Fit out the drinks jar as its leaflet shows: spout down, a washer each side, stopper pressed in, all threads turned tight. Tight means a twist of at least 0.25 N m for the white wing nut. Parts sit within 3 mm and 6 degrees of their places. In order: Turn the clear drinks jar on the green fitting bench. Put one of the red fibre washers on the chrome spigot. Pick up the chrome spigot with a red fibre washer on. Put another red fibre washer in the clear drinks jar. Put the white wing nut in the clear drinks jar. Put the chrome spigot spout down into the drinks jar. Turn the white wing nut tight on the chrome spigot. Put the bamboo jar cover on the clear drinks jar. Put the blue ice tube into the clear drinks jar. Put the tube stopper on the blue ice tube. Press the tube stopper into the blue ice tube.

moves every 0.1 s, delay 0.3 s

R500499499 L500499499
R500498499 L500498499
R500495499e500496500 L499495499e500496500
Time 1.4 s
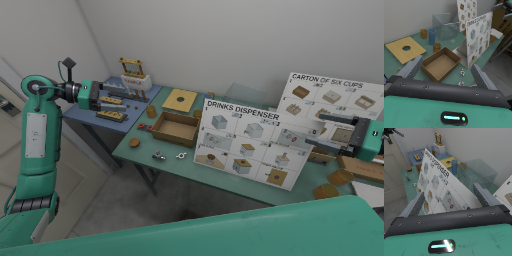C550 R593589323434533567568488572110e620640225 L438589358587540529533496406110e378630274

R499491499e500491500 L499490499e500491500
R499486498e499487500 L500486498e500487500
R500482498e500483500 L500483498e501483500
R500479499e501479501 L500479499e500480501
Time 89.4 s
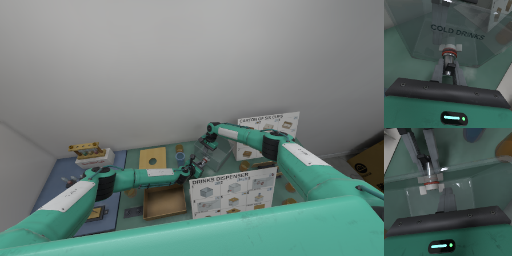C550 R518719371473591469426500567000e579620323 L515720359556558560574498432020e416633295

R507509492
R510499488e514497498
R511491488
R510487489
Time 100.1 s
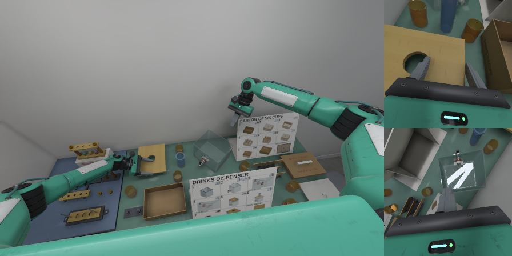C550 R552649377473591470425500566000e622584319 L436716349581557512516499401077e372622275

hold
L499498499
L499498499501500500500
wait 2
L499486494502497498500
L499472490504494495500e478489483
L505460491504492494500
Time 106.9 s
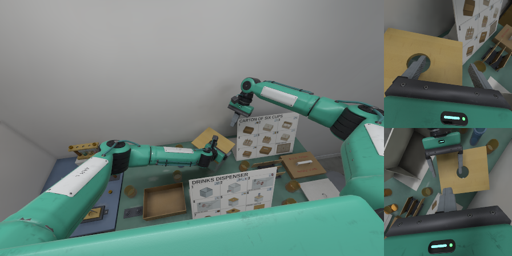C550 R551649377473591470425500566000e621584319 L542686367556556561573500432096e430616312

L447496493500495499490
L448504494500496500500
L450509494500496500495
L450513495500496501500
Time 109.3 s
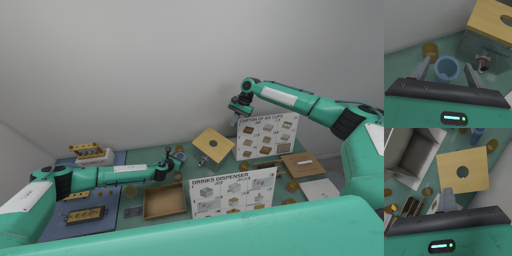C550 R552649377473591470425500566000e621584319 L480701363537557573589500455076e386622290

L499499499500500500460
L499499499500500500490
L499497499500500500490
L500489499500500500490
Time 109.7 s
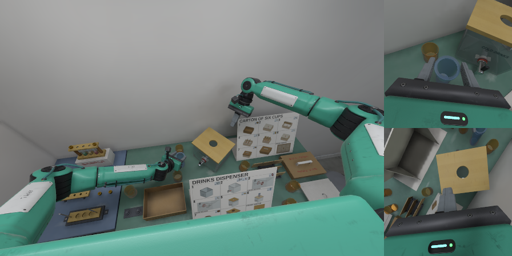C550 R552649377473591470425500566000e621584319 L480701363537557573589500455057e386622290

L500480499
L500477499
L499478499
L499486499
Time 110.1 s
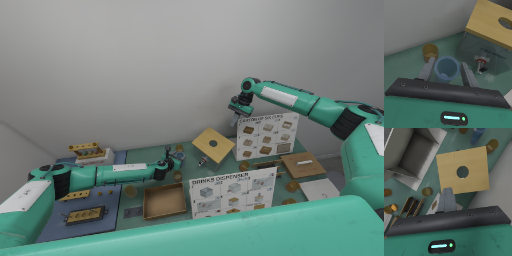C550 R552649377473591470425500566000e621584319 L480697363537557573589500455057e385621291

hold
L500498498
hold
L501497498
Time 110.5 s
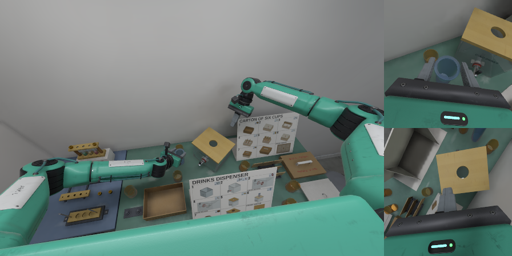C550 R552649377473591470425500566000e621584319 L480691363537558573589500455057e383616293

L508488495
L516477490
L523466487
L528458487
L530455490
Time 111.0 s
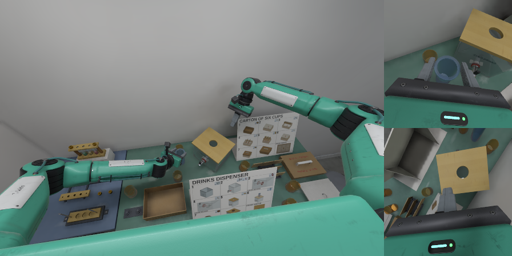C550 R552649377473591470425500566000e622584319 L482688362537557573589500455057e383615293

L530454493499501499500
L532456498
L536460502500502500500
L543471507
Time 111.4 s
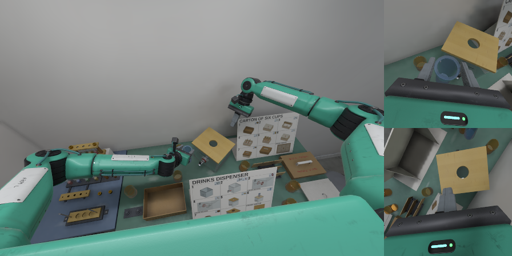C550 R552649377473591470425500566000e621584319 L493672357537558573589500455057e387610300

L546483510
L539495513501499499500
L528502514501498498500
L514503508
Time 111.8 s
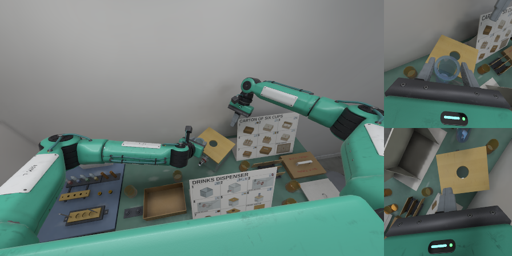C550 R552649377473591470425500566000e622584319 L510655358539558572588499453057e399604310

hold
hold
hold
hold
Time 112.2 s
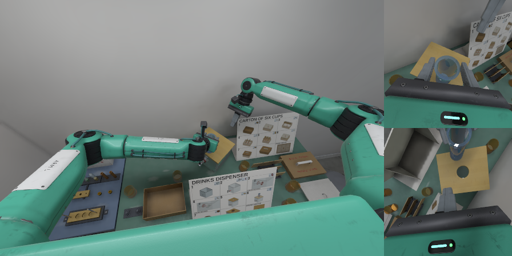C550 R551649377473591470425500566000e621584319 L523655364538557573589499455057e411606314

hold
L506502512
L512504525
L514504530501500500500
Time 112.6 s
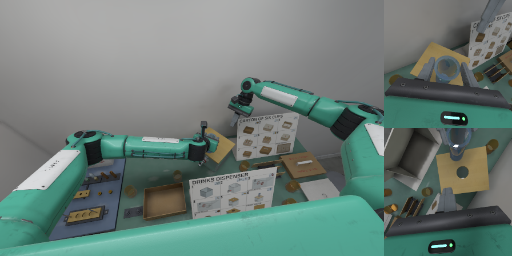C550 R551649377473591470425500566000e621584319 L523655364538557573589499454057e412606314

L513504528
L509506519
L504508509
L500508502
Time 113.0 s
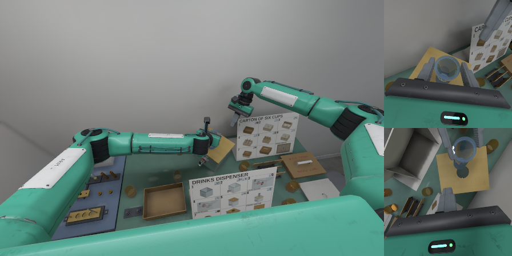C550 R551649377473591470425500566000e621584319 L528657375538557573589499454057e420605316

L499507499
L499507498
L499507498
hold
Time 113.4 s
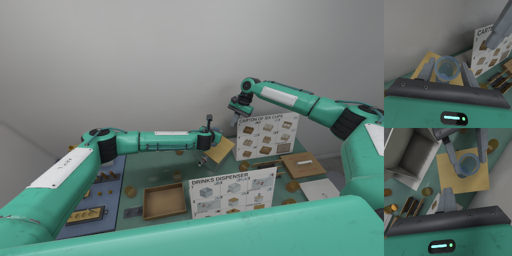C550 R551649377473591470425500566000e621584319 L530661379538556573589499455057e422606316

L499500499
hold
hold
hold
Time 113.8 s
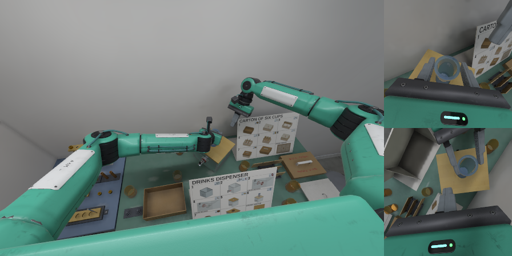C550 R551649377473591470425500566000e621584319 L530664379538556573589499454057e423608315

hold
hold
L498498498
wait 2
L499499499
hold
L499507499
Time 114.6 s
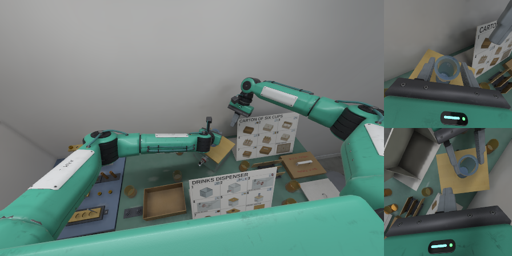C550 R551649377473591470425500566000e621584319 L530664379538556573589499454057e423608315

L499522499
L499532498
L499534498
L498533499
L498531499
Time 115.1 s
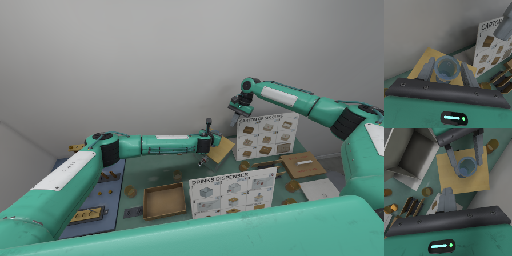C550 R551649377473591470425500566000e621584319 L530669379538557573589499454057e424610314

L498525499500499501500
L498516499
L498509499
hold
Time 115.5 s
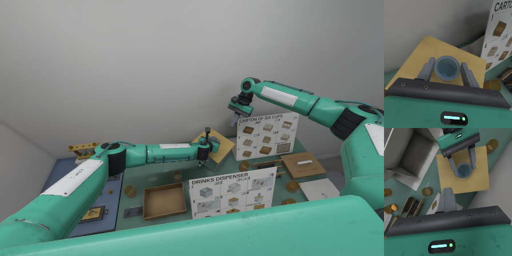C550 R551649377473591470425500566000e621584319 L530684379539556573589499454057e428619309

hold
hold
L498503499499500500518
hold
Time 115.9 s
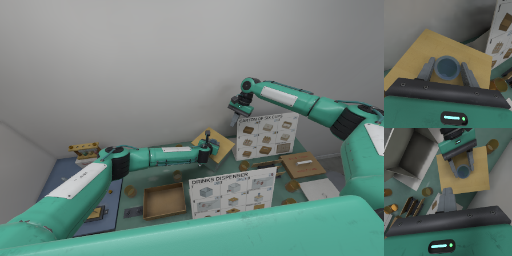C550 R551649377473591470425500566000e621584320 L530688380538556574589500455057e430621308

hold
L499502498499500499500
L499501497
L498495496
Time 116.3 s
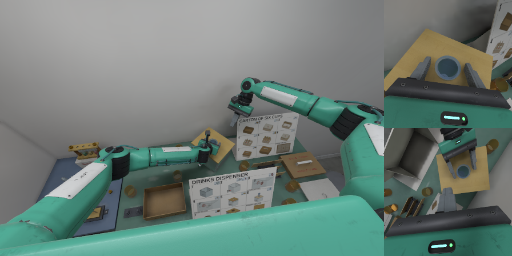C550 R551649377473591470425500566000e621584320 L530688380537556574589501455075e430621308

L498487495
L498481495
L494481493
L478482487499497498500
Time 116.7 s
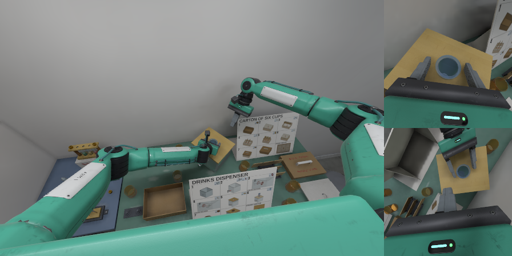C550 R551649377473591470425500566000e621584319 L530686379537557573589500455075e428620309

L462482481498494496500
L455484478498493496500
L455487475498494497500
L456489472497494498500e459496487
